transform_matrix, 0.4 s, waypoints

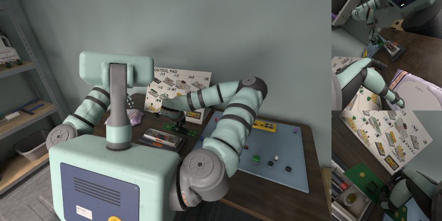R 500 -58 832, 0 -1 -100, 99 -17 0, 11, tips 14 22 91, 15 54 92, 6 38 53. L 583 306 879, 0 0 -100, 13 99 0, 81, tips 13 10 103, 18 -89 104, 3 -90 105. Base. Camera -127 -263 1342, 78 34 -52, 35 -93 -9
right matrix: 0.169 0.986 -0.002 0.500 0.986 -0.169 -0.005 -0.058 -0.005 -0.001 -1.000 0.832; gripper: 0.011; thumb: 0.014 0.022 0.091; index: 0.015 0.054 0.092; middle: 0.006 0.038 0.053
left matrix: -0.991 0.134 -0.003 0.583 0.134 0.991 -0.004 0.306 0.002 -0.004 -1.000 0.879; gripper: 0.081; thumb: 0.013 0.010 0.103; index: 0.018 -0.089 0.104; middle: 0.003 -0.090 0.105
base: 0.000 0.000 0.000

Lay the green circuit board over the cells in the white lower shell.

right matrix: 0.167 0.986 0.000 0.489 0.986 -0.167 -0.005 0.034 -0.005 0.001 -1.000 0.818; gripper: 0.000; thumb: 0.015 0.029 0.088; index: 0.016 0.046 0.088
left matrix: -0.991 0.134 -0.003 0.583 0.134 0.991 -0.006 0.307 0.002 -0.006 -1.000 0.879
